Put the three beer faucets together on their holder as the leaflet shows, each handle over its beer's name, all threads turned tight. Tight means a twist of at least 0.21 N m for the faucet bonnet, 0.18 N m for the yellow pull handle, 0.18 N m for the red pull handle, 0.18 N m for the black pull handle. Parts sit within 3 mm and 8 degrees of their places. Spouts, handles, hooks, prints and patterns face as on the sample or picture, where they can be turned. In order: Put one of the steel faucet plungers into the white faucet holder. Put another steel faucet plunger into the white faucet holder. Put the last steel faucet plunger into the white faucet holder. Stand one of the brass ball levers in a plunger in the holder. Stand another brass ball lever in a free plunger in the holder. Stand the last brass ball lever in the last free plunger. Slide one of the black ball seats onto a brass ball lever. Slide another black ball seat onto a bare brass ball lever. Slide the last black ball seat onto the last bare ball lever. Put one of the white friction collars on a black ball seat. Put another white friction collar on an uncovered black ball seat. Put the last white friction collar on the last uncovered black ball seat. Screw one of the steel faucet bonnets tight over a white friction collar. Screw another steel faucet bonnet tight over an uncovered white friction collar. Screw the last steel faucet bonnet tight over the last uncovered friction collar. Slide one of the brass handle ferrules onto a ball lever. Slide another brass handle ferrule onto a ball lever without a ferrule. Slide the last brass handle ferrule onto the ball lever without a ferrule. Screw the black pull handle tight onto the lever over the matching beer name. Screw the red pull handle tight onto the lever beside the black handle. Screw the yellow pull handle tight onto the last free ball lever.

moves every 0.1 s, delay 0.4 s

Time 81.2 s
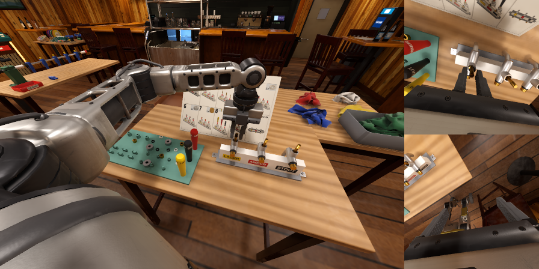C542 R606540256500600500582500443110e619512191 L531582336500600500597500476020e460534335 E534542

L465490505500484500500
L459502506500482500500
L459507506500482500503
L460510506499482500500
L460511506499482500500
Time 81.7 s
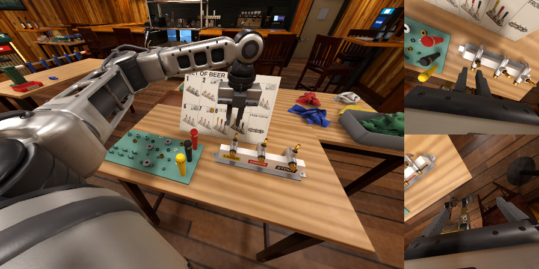C542 R606540256500600500582500443110e619512191 L524568338500600500599500489020e455527335 E534542

L461511506500482501500
L462512505500482501500
L462515505500481500500
L463517505500481500500
L464519505500482500500
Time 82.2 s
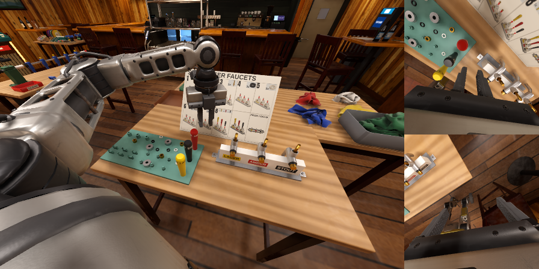C542 R606540256500600500582500443110e620512191 L502572341501600500597499523023e433530331 E534542

L466521505500482500500
L467523505500482501500
L468526505500482501503
L470531505500483500500
L473536504500484500500
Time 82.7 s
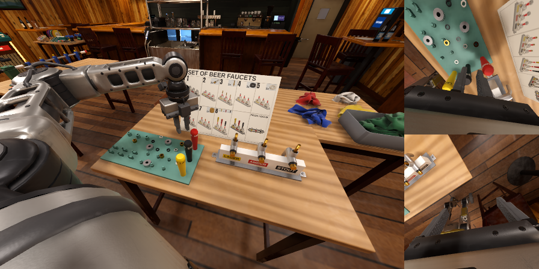C542 R606540256500600500582500443110e620512191 L481582344501600500583499556023e414532322 E534542

L481539502500489500500
L490539501500495500500
L496530501500498500500
L500518500
L501509500
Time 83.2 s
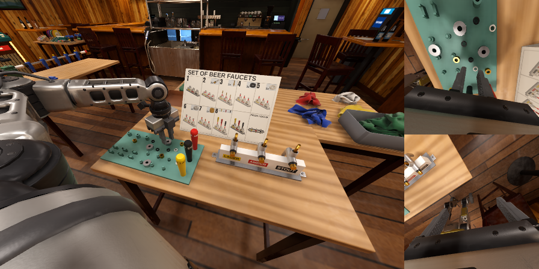C542 R606540256500600500582500443110e620512191 L465599346500600500561500579026e403533313 E534542

L500505500
hold
L500501500
hold
hold
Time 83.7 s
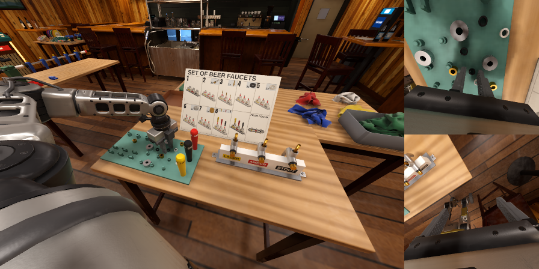C542 R606540256500600500582500443110e619512191 L464611346500600500559500581026e403535313 E534542

hold
L501500500
L501501500500500500474
L501501501
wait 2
L500498500
L500491500
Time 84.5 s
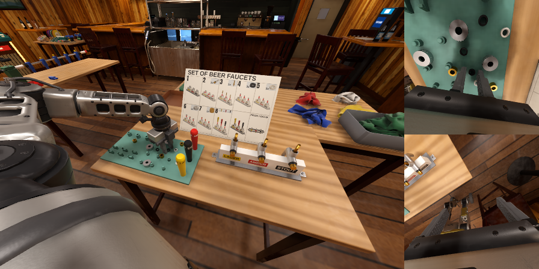C542 R606540256500600500582500443110e620512191 L464611346500600500559500581014e403536313 E534542

L500482500
L501469499
L504459499
L515456497
Re500500499 L526458495e514495514
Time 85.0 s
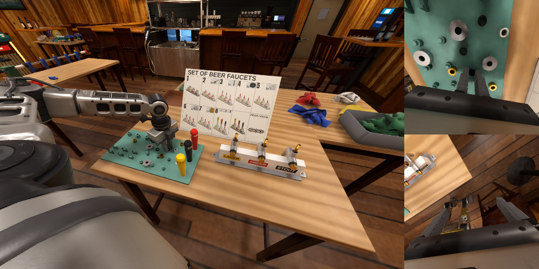C542 R606540256500600500582500443110e620512191 L464610346500600500559500581014e403535313 E534542

L535464493
L540469492
L542472491
L544474491
L546477491
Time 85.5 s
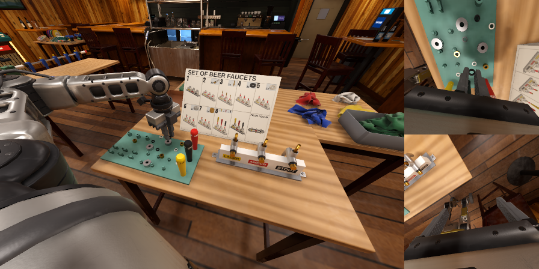C542 R606540256500600500582500443110e620512191 L470589345500600500559500581014e405533315 E534542

L547480491e543491520
L548484490e544489517
L549488490
L550492490
L551494490
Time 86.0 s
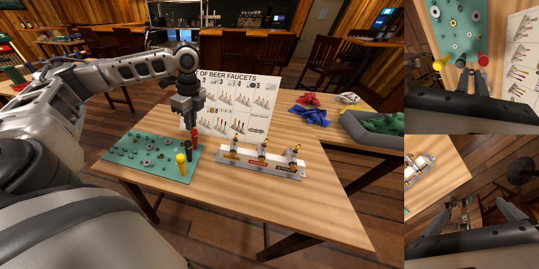C542 R606540256500600500582500443110e620512191 L496573340500600500559500581014e429530330 E534542

L551497490
L551500490
L551502490
L551503490
L551504490e549495488
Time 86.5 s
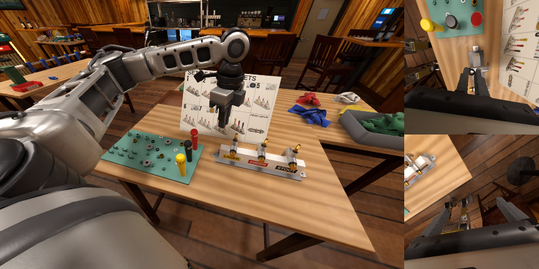C542 R606540256500600500582500443110e619512191 L521567335499600499559501581014e451527335 E534542

L551505490
L550504490
L550504490
L547505491
L542505492
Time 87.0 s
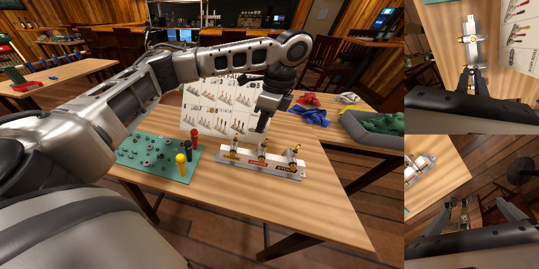C542 R606540256500600500582500443110e619512191 L549568329499600499559501581014e479525331 E534542

L529506495
L515506498
L506505500
L502504501
L500503501
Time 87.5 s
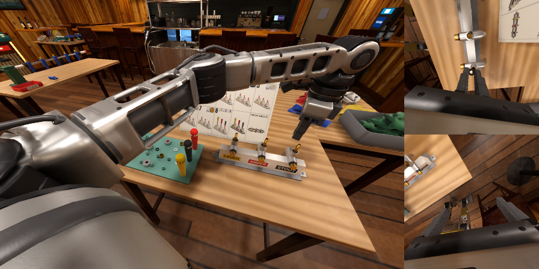C542 R606539256500600500582500443110e619512191 L575570323499600499559501581014e504525317 E534542

hold
hold
hold
hold
hold
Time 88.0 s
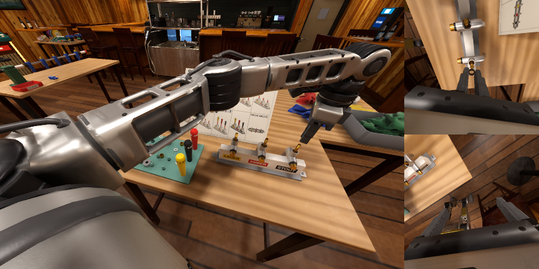C542 R606539256500600500582500443110e619512191 L580573323500600500559500581014e508526314 E534542

hold
L500506500
L500512500
L500512501
L500509501
L500509500
L500511500
L500514500
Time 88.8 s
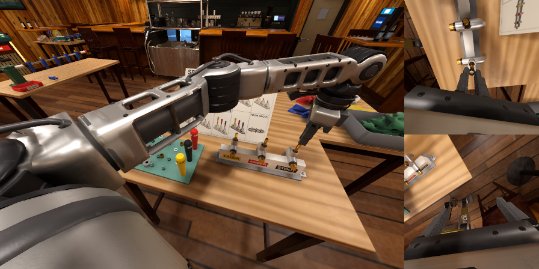C542 R606539256500600500582500443110e619512191 L580575323500600500559500581014e508527314 E534542

L500516500e499505501
L500512499
L500507499
L500505500
L500505500
